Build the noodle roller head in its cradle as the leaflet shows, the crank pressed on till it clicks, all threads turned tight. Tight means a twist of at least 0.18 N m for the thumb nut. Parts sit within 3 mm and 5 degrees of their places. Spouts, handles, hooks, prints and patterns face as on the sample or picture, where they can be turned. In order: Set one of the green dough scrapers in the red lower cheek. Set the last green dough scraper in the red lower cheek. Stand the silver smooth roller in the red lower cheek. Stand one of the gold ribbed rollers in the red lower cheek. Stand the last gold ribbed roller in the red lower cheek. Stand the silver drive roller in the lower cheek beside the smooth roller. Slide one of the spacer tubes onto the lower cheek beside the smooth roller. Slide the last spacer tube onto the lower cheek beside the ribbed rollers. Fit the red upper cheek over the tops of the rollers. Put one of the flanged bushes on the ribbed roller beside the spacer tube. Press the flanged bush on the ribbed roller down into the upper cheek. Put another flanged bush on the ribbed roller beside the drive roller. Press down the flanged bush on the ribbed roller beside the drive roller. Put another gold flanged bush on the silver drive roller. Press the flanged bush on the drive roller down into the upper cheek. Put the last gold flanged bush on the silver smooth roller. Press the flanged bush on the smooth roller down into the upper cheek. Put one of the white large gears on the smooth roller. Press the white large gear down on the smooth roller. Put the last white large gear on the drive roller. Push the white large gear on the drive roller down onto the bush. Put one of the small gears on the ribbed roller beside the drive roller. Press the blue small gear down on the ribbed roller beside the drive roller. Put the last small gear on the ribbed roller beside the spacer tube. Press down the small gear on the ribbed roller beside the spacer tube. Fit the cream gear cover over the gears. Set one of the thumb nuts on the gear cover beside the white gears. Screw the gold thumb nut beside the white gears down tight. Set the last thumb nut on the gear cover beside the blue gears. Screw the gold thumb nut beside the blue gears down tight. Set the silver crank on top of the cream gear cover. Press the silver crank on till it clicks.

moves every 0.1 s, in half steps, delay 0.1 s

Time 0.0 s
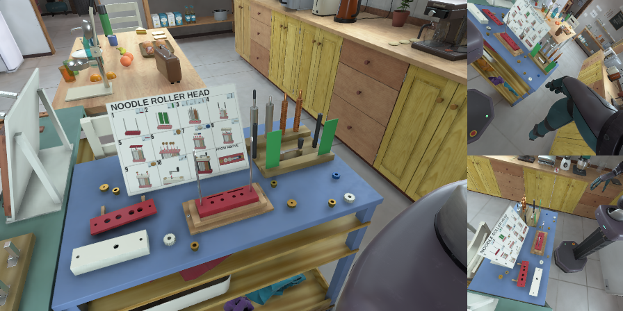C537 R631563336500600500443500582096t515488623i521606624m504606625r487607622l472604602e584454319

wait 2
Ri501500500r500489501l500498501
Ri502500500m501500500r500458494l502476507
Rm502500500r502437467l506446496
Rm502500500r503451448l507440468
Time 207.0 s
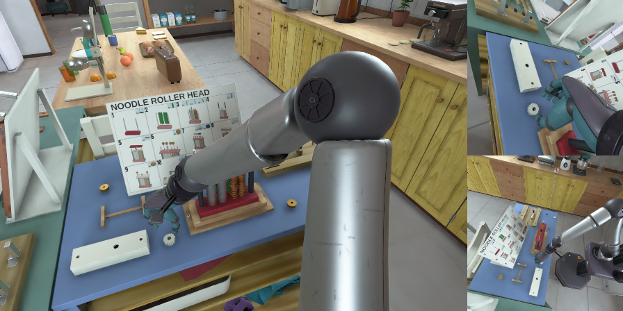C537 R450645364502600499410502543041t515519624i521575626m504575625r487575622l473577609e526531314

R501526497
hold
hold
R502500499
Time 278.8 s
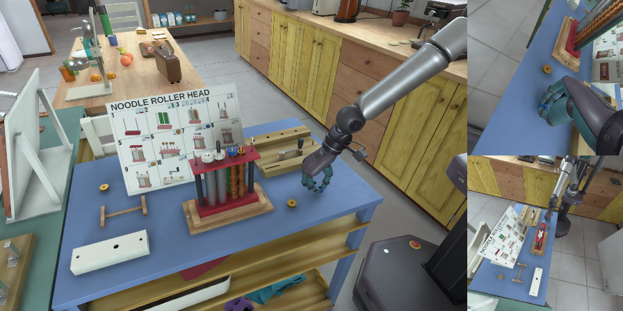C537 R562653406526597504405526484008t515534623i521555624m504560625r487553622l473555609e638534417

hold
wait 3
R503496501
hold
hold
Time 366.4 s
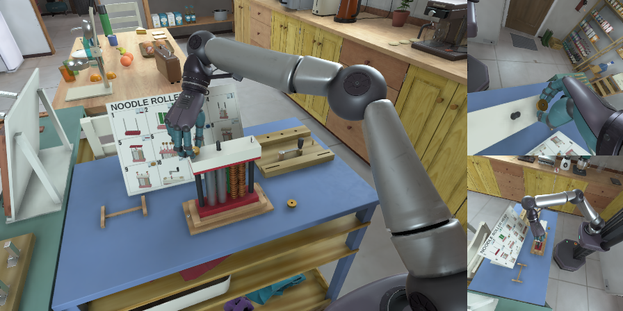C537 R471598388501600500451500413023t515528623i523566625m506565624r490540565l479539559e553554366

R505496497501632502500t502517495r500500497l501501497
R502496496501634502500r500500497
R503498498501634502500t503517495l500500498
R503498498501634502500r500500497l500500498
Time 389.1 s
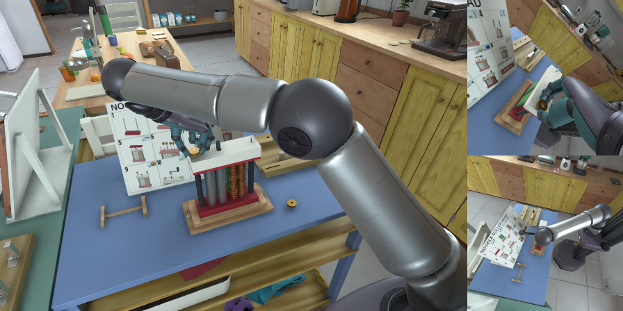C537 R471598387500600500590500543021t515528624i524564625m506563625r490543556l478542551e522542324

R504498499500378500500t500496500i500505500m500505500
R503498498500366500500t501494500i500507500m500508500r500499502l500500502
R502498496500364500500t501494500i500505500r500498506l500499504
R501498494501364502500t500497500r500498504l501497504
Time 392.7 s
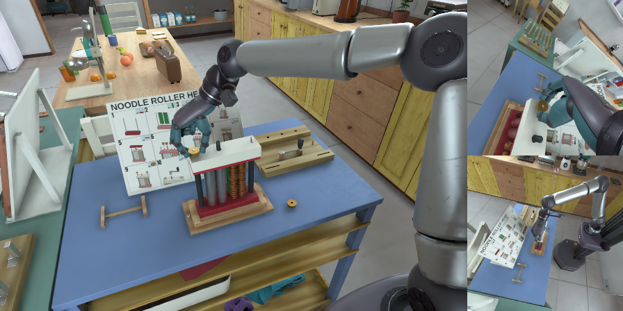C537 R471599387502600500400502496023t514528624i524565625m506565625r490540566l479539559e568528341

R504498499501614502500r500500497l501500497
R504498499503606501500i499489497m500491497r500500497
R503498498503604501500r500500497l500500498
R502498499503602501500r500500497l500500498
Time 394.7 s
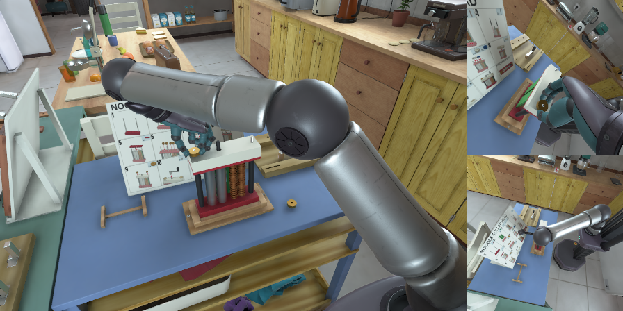C537 R471599387500600500592500539020t515528624i523564625m506563624r490542556l478542551e521543325

R503498498500444500500t500499500i500501500m500501500r500499500
R504498499500404500500t500497500i500503500m500503500r500499500
R503498498500376500500t500495500i500505500m500505500
R503498498500364500500t500494500i500506500m500508500r500499504l500498503
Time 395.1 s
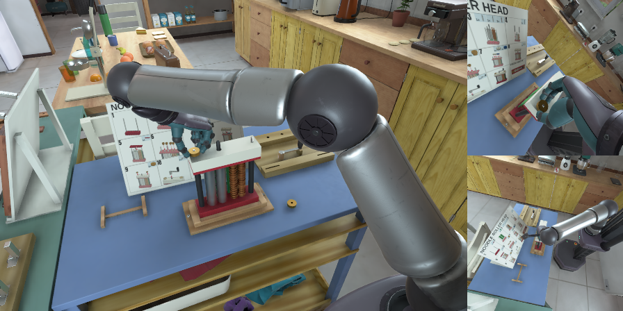C537 R472599388500600500573500568026t515525624i524566625m506566625r490542556l478542551e526537322

R502498496500360500500i500505500l501497505
R502498496501360502500t500498500r500499507l500499503
R502498496501364502500l501498503
R502498496501370502500r500500504l501499503
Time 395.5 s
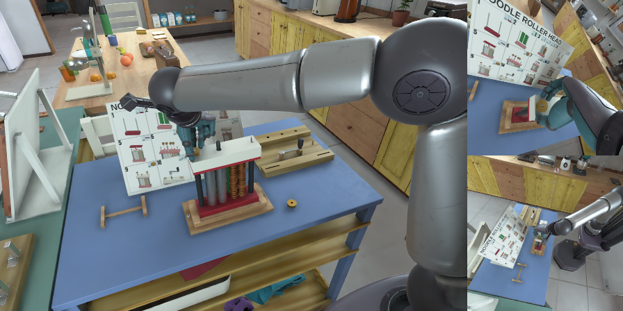C537 R472599388501600499503501600037t515521624i524572625m506573625r490540562l478540555e545525316

R501496497501380502500l501499503
R502496499499388503500r500500502
R503496501501396504500l500500502
R503496501501398504500
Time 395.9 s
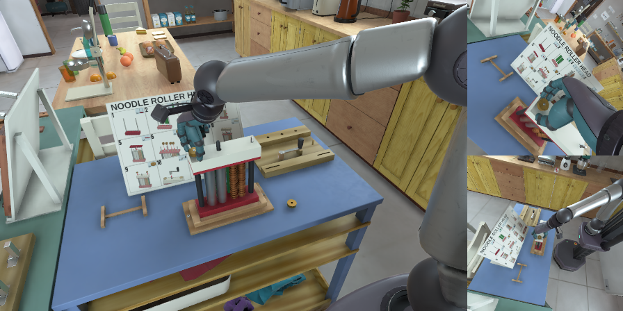C537 R472599387502600499439502579037t515521624i524572625m506573625r490540565l479539558e558521317

R501496502501398504500
R501494502499392503500
R501494502499382503500e538542616
R501492502498370504500
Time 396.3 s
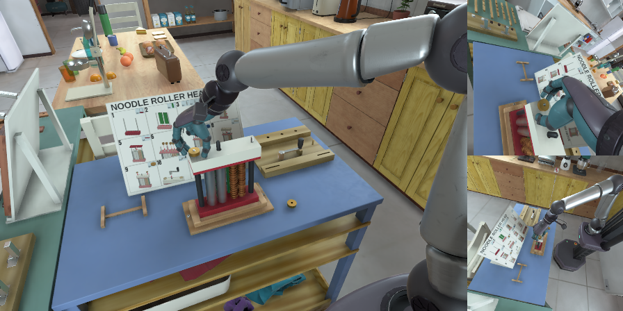C537 R472599387503600500405502531037t515521624i524572625m506573625r490540566l479539559e565522327

R503492501496364505500
R504492502496360505500
R504494502496358505500
R504496502497358502500
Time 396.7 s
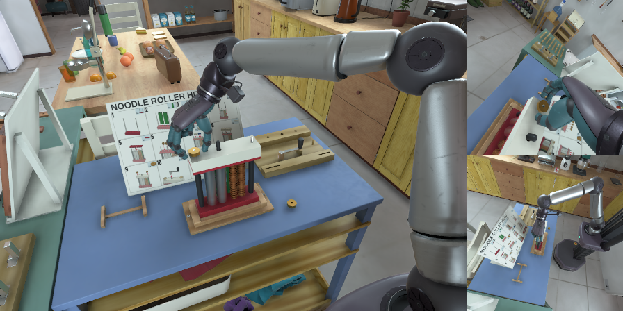C537 R471599387501600501410502456037t515521624i524572625m506573625r490540566l479539559e567533349

R504498502497358502500
R504500499497374499500
R504502499497414499500
hold
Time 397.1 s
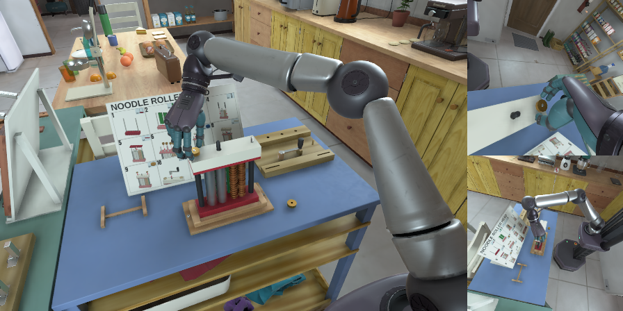C537 R471598387500600501466501406037t515521624i524572625m506573625r490540566l479539559e552551364

R506498498499484498500
R506498498
hold
Rt500502500i500498500m501499500
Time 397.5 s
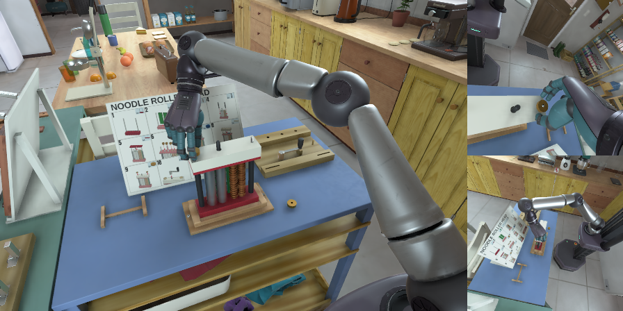C537 R472599387500600500478500403037t515521624i524572625m506573625r490540566l479539559e545556365

R502498499500504500500t500511500i500489500m501489500
R502498499500512500500
R502498499500544500500t500503500i500499500m500499500
R503498498500584500500t501509498i499498499m499499499r500500498l500501498
R503498498500616500500t502517495i499494498m499496498r500500497l501500497
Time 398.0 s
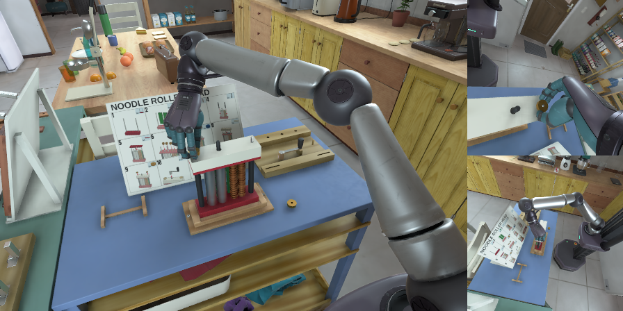C537 R471599387501600500470500405023t515527625i524565626m507565625r490540566l479539559e548554364

R505498497501634502500t502518494i499492497m500493497l501500497
R504498495501640502500t502518494i499489497m500492497r500500497l501500497
R502498496501642502500r500500497
R502498496501640502500t503518495r500500497l500500498
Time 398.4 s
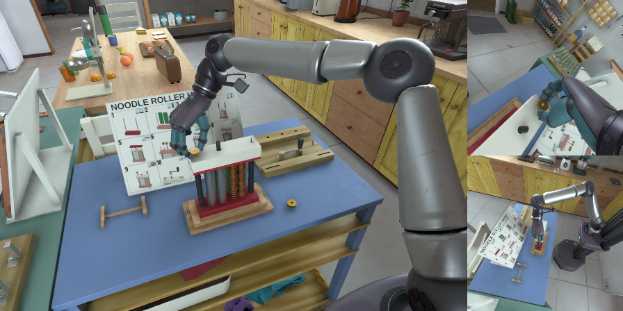C537 R472599388502600500416501446020t514530624i524565625m506565624r490540563l479539556e564538355

R503498498501640502500r500500497l500500498
R503500498501632502500i498491497l500501498
R503498498502622503500t504518494r500501497l500501498
R502498499502612503500
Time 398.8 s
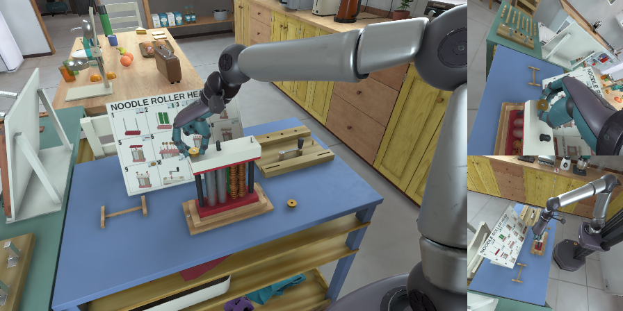C537 R472599387502600499403502523020t514530624i524564625m506564624r491540559l479539553e567525333

R502498499501604502500
R501498497503602501500r499501499l500501499
R502498499503604501500
R502498499504612499500
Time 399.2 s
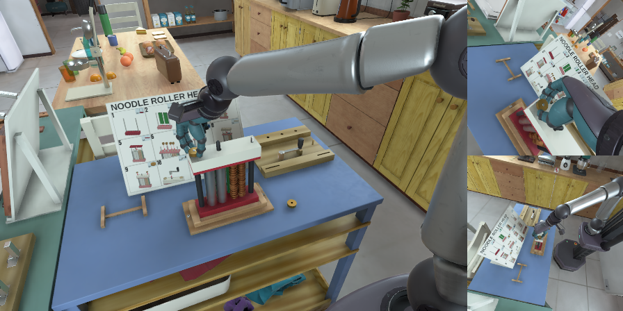C537 R472599387501600498434502575020t515530624i524565625m506564624r490541557l479540552e560521319

R502498499502620499500r500502499l500501500
R500498500503630498500
R501498502503636498500
R503498501503640498500
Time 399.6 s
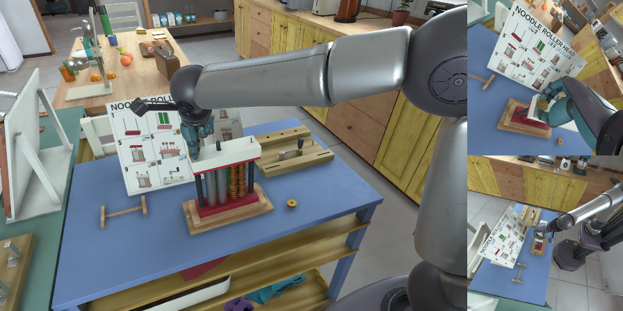C537 R472599387500600498494502600020t515530624i524565625m506564624r490543556l478542551e549523316

R503498501502640496500
R503498501501642497500
R503500501501634497500
R503500498501596497500
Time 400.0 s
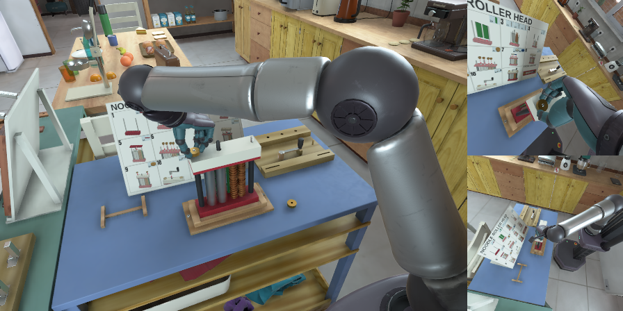C537 R471599387499600499567501574020t515529624i524564625m506563624r490543556l478542551e530533319

R505498497501552497500
R505498497
hold
hold
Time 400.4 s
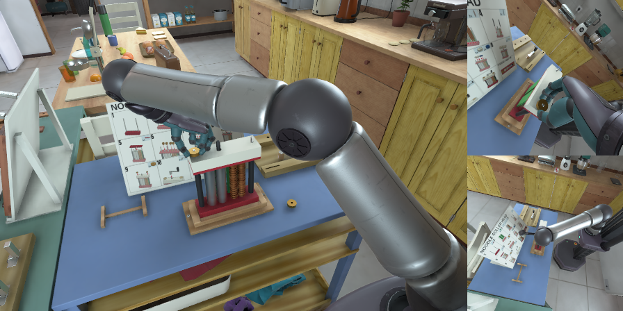C537 R471599387500600500591500540020t514529624i524564625m506563624r490543556l478542551e521542324

hold
hold
R504498499500494500500t502510498i499496499m500497499
R504498499500482500500t500501500i500499500m500499500
R504498499500444500500t500498500i500502500m500502500
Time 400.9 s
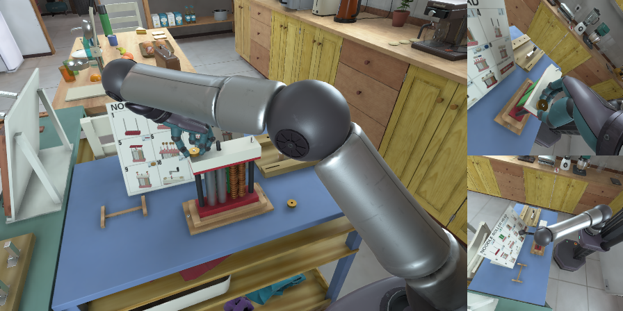C537 R471599387500600500592500540020t514529624i524564625m506563624r490543556l478542551e521542324

R503500501500406500500t500497500i500504500m500505500
R503498498500376500500t500495499i500507500m500508500r500499502l500499501
R502498496500364500500t500495500m500506501r500500504l500500503
R501496494500360500500m500504501r500499505l500499503
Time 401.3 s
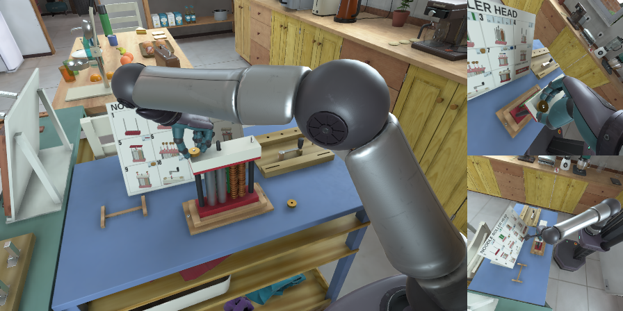C537 R472599388500600499567501575030t514524624i524568625m506568624r490543556l478542551e530533319

R501498494501360502500i500502501r500499503l501498506
R501496494501366502500t501500500r500497504
R502496496502372503500
R502498496501380502500r500499503l500500502
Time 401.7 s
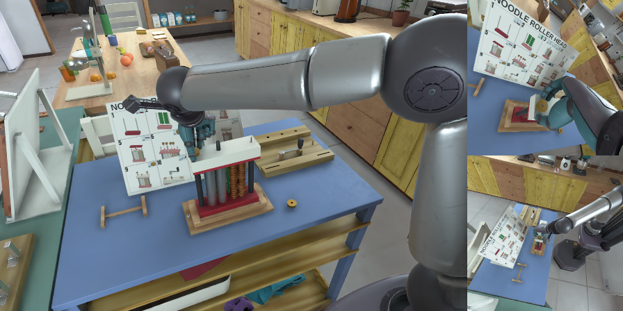C537 R472599388501600498494502600037t514520624i524573626m506572625r490541562l479539557e549523315

R502498499501388502500r500500502
R502498499502398503500r500500502
R500496500502428503500i500500499
R503496501502460503500
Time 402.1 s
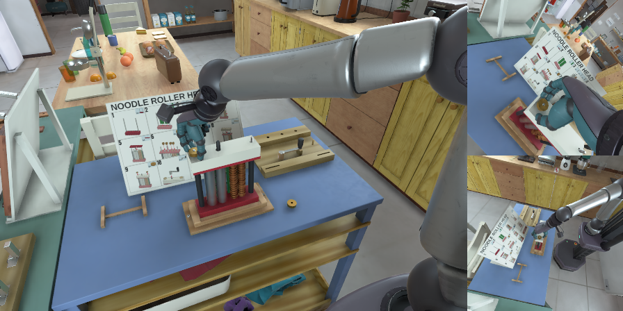C537 R472599387501600499434502575037t515521624i523573626m506572625r490540565l478539559e560521318

hold
hold
hold
hold
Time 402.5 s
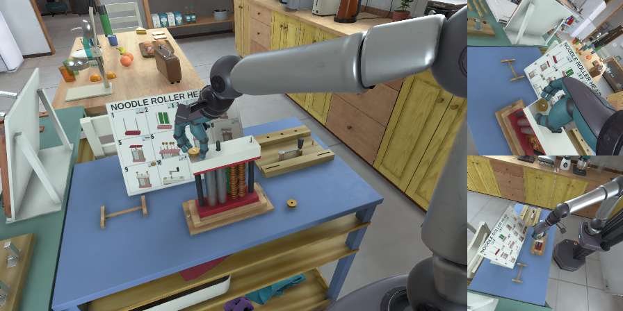C537 R472599387500600500422500562037t515521624i523573625m506572625r490540566l478539559e562521321

R502498499500506500500t500510500i500491500m500490500
R502498499500518500500t500511500i500490500m500489500
R503500498500544500500t500507500i500493500m500497500
R503500498500570500500t501506498i500499499m500498498
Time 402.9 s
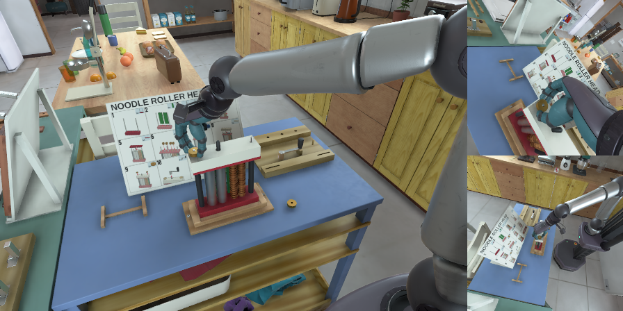C537 R472599388500600500425500567023t515527625i524565625m506565626r490540566l478539559e562521320

R503500498500592500500t502518494i499494498m500492496r500501498l501500498
R502498499500610500500t503527489i498488496m499486494r500500497e440510482
R502498499502622499500i498487496r500500497l501500497
R501496502503632498500t503526490i498486496m499485494r500500497
